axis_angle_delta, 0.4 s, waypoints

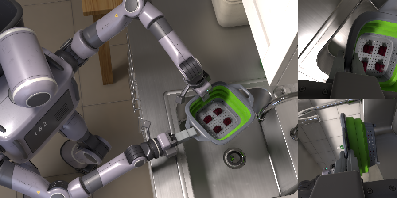R 566 250 1019, 51 86 0, -1 0 -100, 6. L 514 404 1003, 22 21 -95, 95 -26 17, 17. Camera 786 -345 2480, -25 37 -89, 81 58 1

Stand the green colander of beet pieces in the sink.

right position: 5.0 -1.4 -0.1; rotation: 0.05 0.02 -1.00 6.1; gripper: 0.0
left position: 6.5 -0.7 0.0; rotation: 0.04 -0.08 -1.00 6.4; gripper: 0.0
